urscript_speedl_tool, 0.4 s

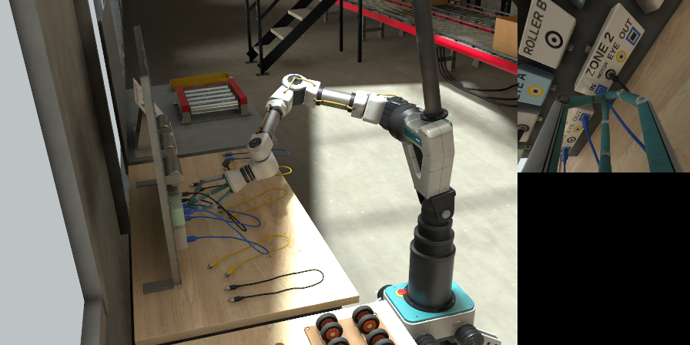R -294 894 1672, -91 35 -21, 34 94 7, 0, tips 0 0 196, 6 3 200, -8 9 199. Base. Camera 986, -3 43 90, 100 7 0

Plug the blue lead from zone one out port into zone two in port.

speedl(in_tool([-0.002, 0.008, -0.023, 0.00, 0.00, 0.00]), a=5)
rq_move(255)
set_thumb([0.000, -0.031, 0.006])
set_index([0.036, 0.019, 0.009])
set_middle([-0.036, 0.020, 0.011])
set_base([0.000, 0.000, 0.000])
